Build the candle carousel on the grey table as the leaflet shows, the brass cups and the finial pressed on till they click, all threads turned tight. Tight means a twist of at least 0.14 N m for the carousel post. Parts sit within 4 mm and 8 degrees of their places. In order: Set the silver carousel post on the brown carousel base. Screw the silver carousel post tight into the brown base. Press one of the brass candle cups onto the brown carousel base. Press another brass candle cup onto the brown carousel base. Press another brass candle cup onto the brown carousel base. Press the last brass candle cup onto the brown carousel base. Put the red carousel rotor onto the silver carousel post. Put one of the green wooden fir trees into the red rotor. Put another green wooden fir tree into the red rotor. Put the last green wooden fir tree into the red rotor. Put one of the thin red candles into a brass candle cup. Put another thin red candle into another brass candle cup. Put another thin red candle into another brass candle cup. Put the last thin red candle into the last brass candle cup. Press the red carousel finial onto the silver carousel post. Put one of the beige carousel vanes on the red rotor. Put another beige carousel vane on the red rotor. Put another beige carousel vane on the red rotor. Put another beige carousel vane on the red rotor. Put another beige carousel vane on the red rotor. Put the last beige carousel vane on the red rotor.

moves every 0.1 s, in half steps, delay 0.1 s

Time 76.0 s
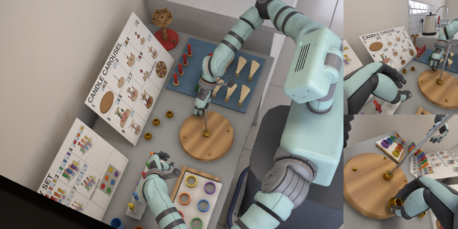C562 R493898462501600496443497418014t513525604i517551606m503551605e554832532 L464864398549579537561499420016t513475605i518446605m503447605e499827303

R502508499
R502506499
R502508499
R502512499 L502498499
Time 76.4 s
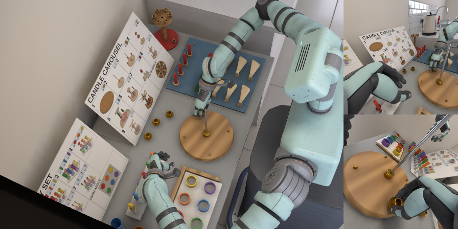C562 R493900462501600496443497418013t513524604i517550606m503550604e554833532 L464864398549579537561499420016t513475605i518446605m503447605e499827303

R503514501
R503516501
hold
hold
R503508501t501507499i500495499m500499500
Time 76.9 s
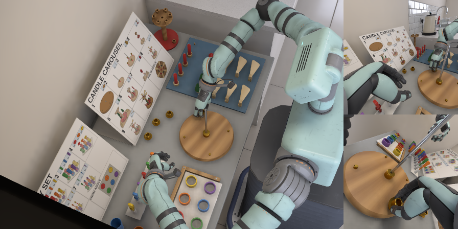C562 R493900462501600496443497418013t512524604i517550605m503550604e553833531 L464864398549579537561499420016t513475605i518446605m503447605e499827303

R503500501t500501500i500500501m500499500
R501484502t500499500i500501500m500501500
R493468505500502500500t500501500i500500499m500500499
R469458507502506499500t500500499i500499499m500501500
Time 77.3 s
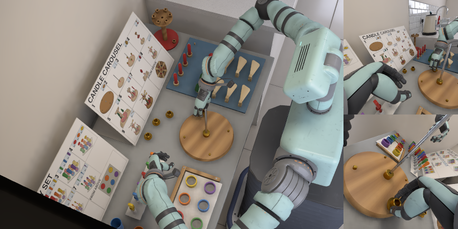C562 R492897462501600496442498418017t512522604i518552606m503551604e553831532 L464864398549579537561499420016t513475605i518446605m503447605e499827303

R439460509503514501500t500500499i500500499m500502500
R413480508503524501500t500493500i500510500m500509501
R398502507504528501500t500491501i500513500m500511501
R404520505504526501500t500494501i500510500m500509501
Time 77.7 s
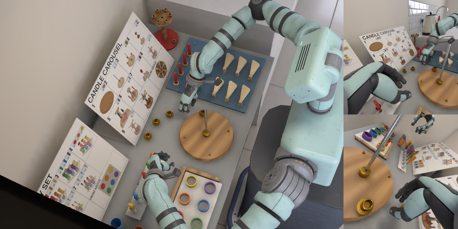C562 R474893464501600498431500428028t512518604i518559605m503559605e544829526 L464864398549579537561499420016t513475605i518446605m503447605e499827303

R421528505505520502500
R446526502503512503500m500502500
R468520501
R486510503501502502500
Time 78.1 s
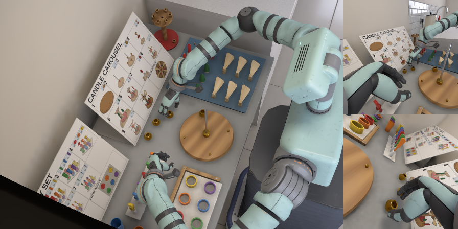C562 R461899465501600500424501435035t512515605i518564605m503563605e536833518 L464864398549579537561499420016t513475605i518446605m503447605e499827303

hold
hold
hold
R502498499
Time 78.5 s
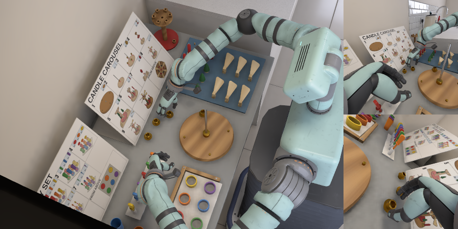C562 R460900465501600500424501435036t512515605i518564605m503563605e536834517 L464864398549579537561499420016t513475605i518446605m503447605e499827303

R502500499
R502510499
R502520499501502502500
R502522499
R503518501t500504500i500497500m500497500
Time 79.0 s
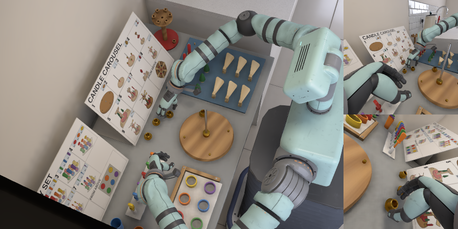C562 R460902465500600500423500436036t512515605i518564605m503563605e536835517 L464864398549579537561499420016t513475605i518446605m503447605e499827303

R503510501t500506500i500495500m500495500
Rt500506500m500495500
Rt500505500i500495500m500495500
Rt500505500i500495500m500495500
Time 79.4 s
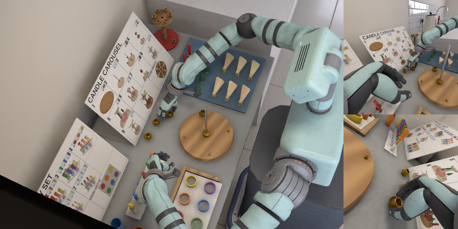C562 R460905465500600501423500436026t513520605i518559605m503559605e536837516 L464864398549579537561499420016t513475605i518446605m503447605e499827303

Rt500505500i500495500m500495500
Rt500505500i500495500m500495500
Rt500501500i500495500m500495500
Rt500504499i500498500m500499500
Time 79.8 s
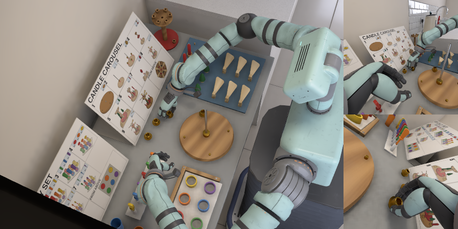C562 R460905465500600501423500436016t513525605i518554606m503553606e536837516 L464864398549579537561499420016t513475605i518446605m503447605e499827303

Rt501510497i500496498m500499499
Rt501515495i500494497m500498498
Rt501515495i499492497m500496498
R503494501m500495498
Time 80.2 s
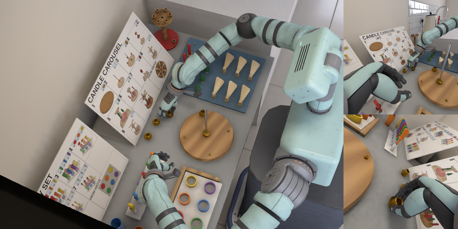C562 R460905465500600501423500436014t512527604i518554605m503553605e536837516 L464864398549579537561499420016t513475605i518446605m503447605e499827303

R504476501t502510497
R511458500i500492498
R532442501500496500500
R558430501500490500500t501512496i500491497
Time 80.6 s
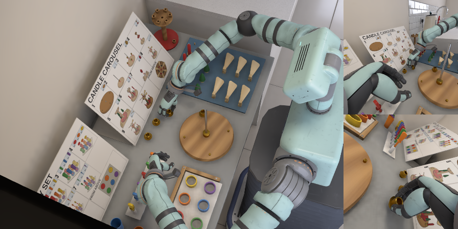C562 R461899465500600501423500436014t513527604i518554605m503553605e538833520 L464864398549579537561499420016t513475605i518446605m503447605e499827303

R585432501498478501500t501513496
R607442496498466501500e549456555
R618456485497456499500m501495498e548464545
R620468474497448499500
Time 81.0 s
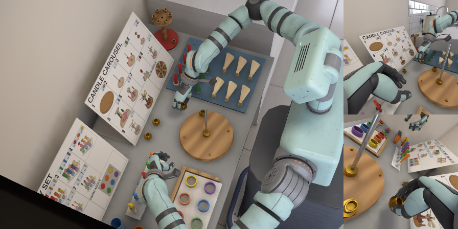C562 R480886464498600500437499422013t512527604i518553605m503553605e548824532 L464864398549579537561499420016t513475605i518446605m503447605e499827303

R617482460499446498500
R613496449499448498500
R602512440497452497500
R586524437497460497500
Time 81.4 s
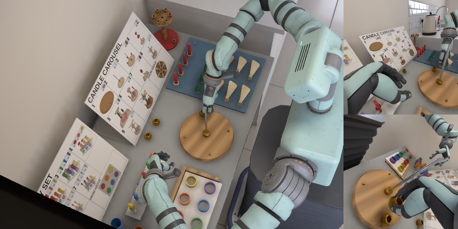C562 R505884455498600499471498404014t512527604i518553605m503553605e553824534 L464864398549579537561499420016t513475605i518446605m503447605e499827303

R562538448499470498500
R540546464499480498500
R520540480
R508530493500496500500
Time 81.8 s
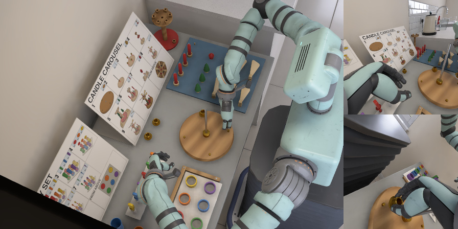C562 R516892445499600498490498401014t512527604i518553605m503553605e551831531 L464864398549579537561499420016t513475605i518446605m503447605e499827303

R504516501
R503504501
hold
hold
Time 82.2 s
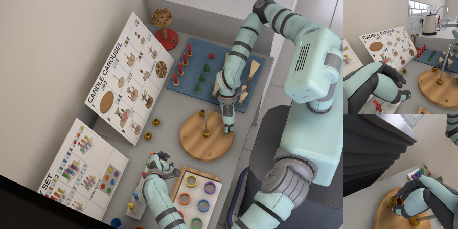C562 R517896444499600498491498400014t512527604i518553605m503553605e551834530 L464864398549579537561499420016t513475605i518446605m503447605e499827303

hold
R503500501
R503504501501500502500
R503506501
R502506499
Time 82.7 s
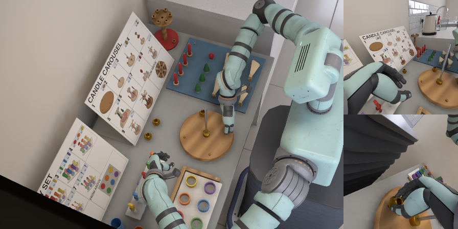C562 R517898444499600498491498400014t512527604i518553605m503553605e551835530 L464864398549579537561499420016t513475605i518446605m503447605e499827303

R502506499
R503506501
R504506501
R502506499
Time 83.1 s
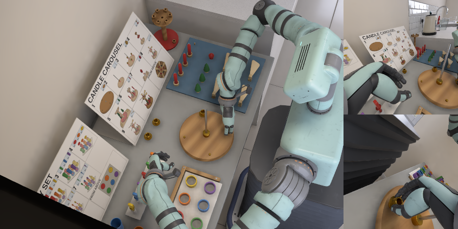C562 R517899444499600498491498400014t512527604i518553605m503553605e552836529 L464864398549579537561499420016t513475605i518446605m503447605e499827303

R502508499
R502510499
R503512501
R501516502
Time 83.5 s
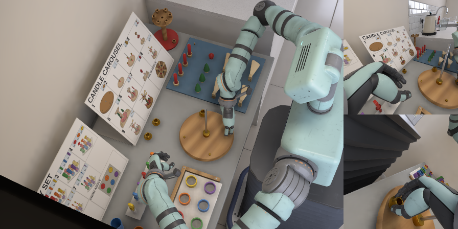C562 R517900444499600498491498400014t512526604i518552604m504552604e552836529 L464864398549579537561499420016t513475605i518446605m503447605e499827303

hold
hold
hold
R501508502t501508498i500497499m500498499
R501498504t500501500i500500501m500499500
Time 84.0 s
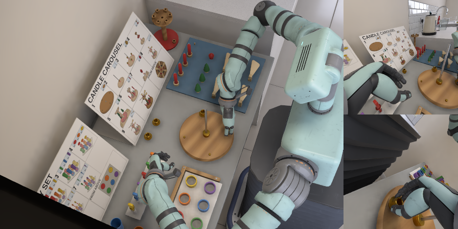C562 R517900444499600498491498400014t512526604i518552604m504552604e552837529 L464864398549579537561499420016t513475605i518446605m503447605e499827303

R501482504t500499500i500501500m500501500
R497462510t500498500i500501500m500501500
R480448528500502500500t500497500i500501499m500502499
R458448549500506500500t500499500i500498500m500500499
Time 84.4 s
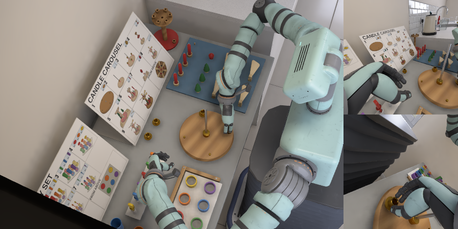C562 R516895446499600498491498400017t512524604i518554605m503553605e551834530 L464864398549579537561499420016t513475605i518446605m503447605e499827303

R429458564500518500500t500495500i500506500m500506500
R404470570502530499500t500492500i499509501m500509501
R386482560502538499500
R377492542502544499500m500505501
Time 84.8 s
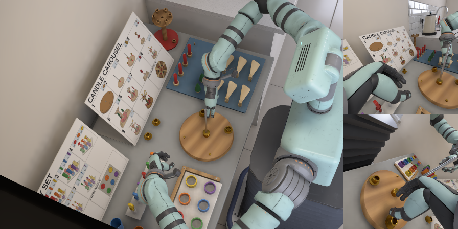C562 R495887461499600499471499404032t512517605i518562605m503562605e550825532 L464864398549579537561499420016t513475605i518446605m503447605e499827303

R371500520502548499500
R370506504501550502500
R373516490501548502500
R380524479503542501500
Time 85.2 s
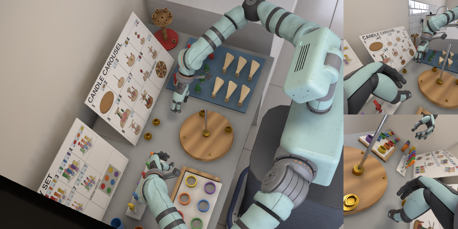C562 R466889463501600499439500420035t512515604i518563606m503564605e537827522 L464864398549579537561499420016t513475605i518446605m503447605e499827303

R401534474503534503500
R426540471503526503500
R451536477501518504500
R475528483501510504500
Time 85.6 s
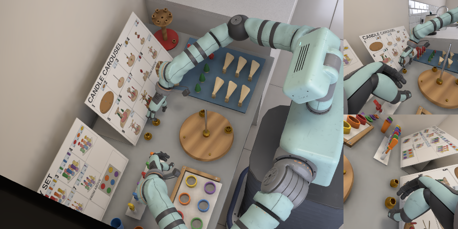C562 R448897458502600500425501434035t512515604i518563606m503564605e527832506 L464864398549579537561499420016t513475605i518446605m503447605e499827303

R491514493
R501504497
hold
hold
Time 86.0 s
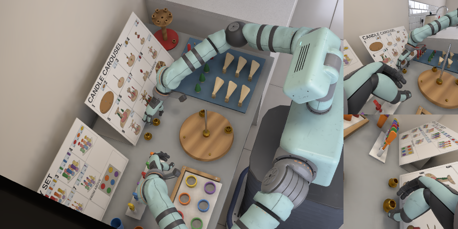C562 R447900457501600500424501435035t512515604i518563606m503564605e526833504 L464864398549579537561499420016t513475605i518446605m503447605e499827303

hold
hold
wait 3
R504508501e497502492
R503520501e498510488
